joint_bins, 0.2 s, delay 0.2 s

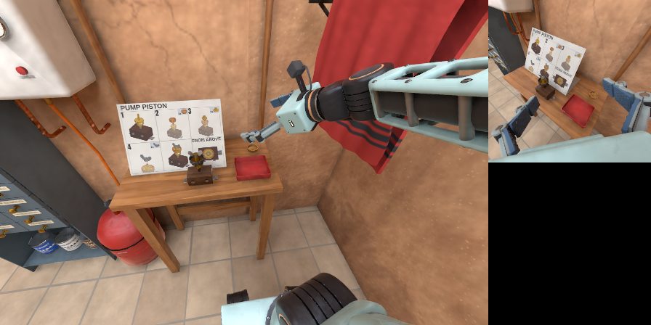R joints -17 -25 -31 129 49 39 79, 460 21 316, 73 46 -51, 66 -68 32, 138. Torso joints 233. Base. Camera 4 125 557, 75 -10 -66, -13 -99 0

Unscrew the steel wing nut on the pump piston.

128 128 128 128 128 128 128 255 128 136 136 128
